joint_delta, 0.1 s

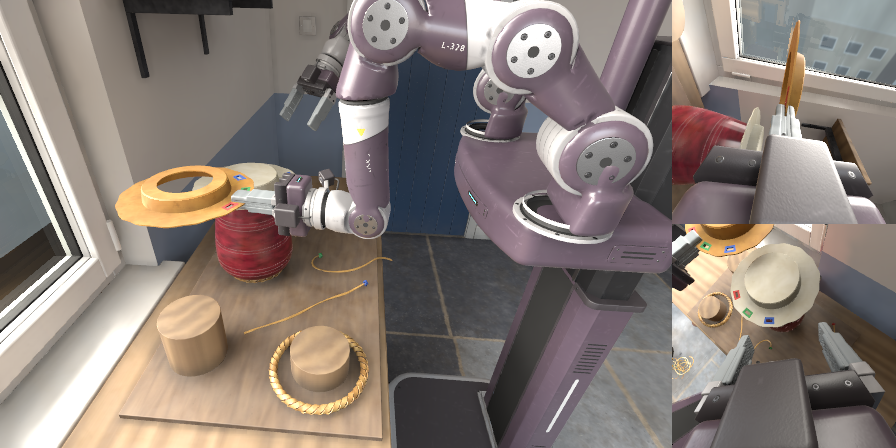R joints 19 3 45 87 61 45 -112, 506 -200 358, 44 50 -74, 74 -67 -1, 94. L joints -7 44 26 115 -2 -95 89, 558 120 308, 99 -15 -2, 2 -1 100, 1. Torso joints 809. Base. Camera 358 675 616, 5 -85 -53, -100 -8 2

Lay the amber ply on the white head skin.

R500500500500501500500500 L382493512506600486515499 B500500500
